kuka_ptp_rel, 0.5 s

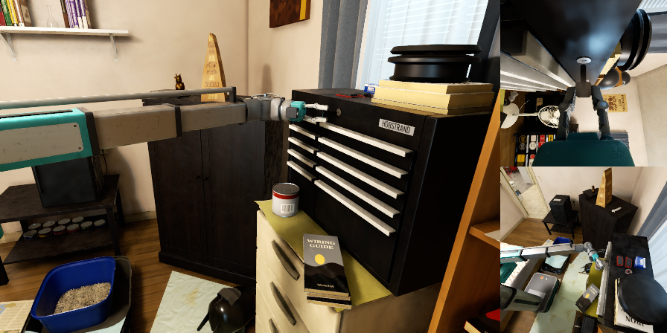R joints 71 179 199 -90 -67 0, 192 -941 434, -74 -67 -1, -1 0 100, 22. Torso joints 785. Camera -549 -442 583, 88 -32 -35, -34 -94 0

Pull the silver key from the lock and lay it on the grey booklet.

PTP_REL {A1 0.01, A2 -12.0, A3 -12.2, A4 13.82, A5 -1.04, A6 4.71}
GRIP(12.4)
